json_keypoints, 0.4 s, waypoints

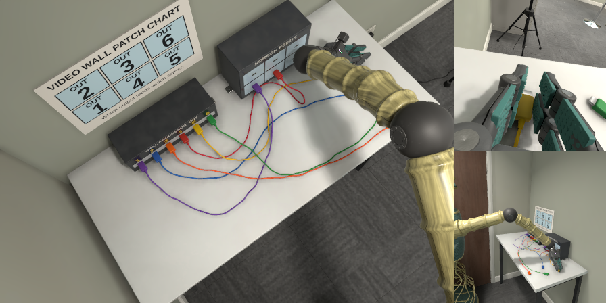R 886 -625 33, -16 -86 -49, -98 18 0, 19. Base. Camera 478 51 1185, 31 -11 -94, -54 -84 -8
{"arm": {"points": [904.5, -522.0, 92.0, 904.7, -628.4, 33.3, 866.6, -621.3, 33.1]}, "base": [0.0, 0.0, 0.000]}

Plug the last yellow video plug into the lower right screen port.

{"arm": {"points": [876.0, -513.0, 99.5, 881.1, -618.3, 41.2, 861.1, -617.3, 41.1]}, "base": [0.1, 0.0, 0.000]}
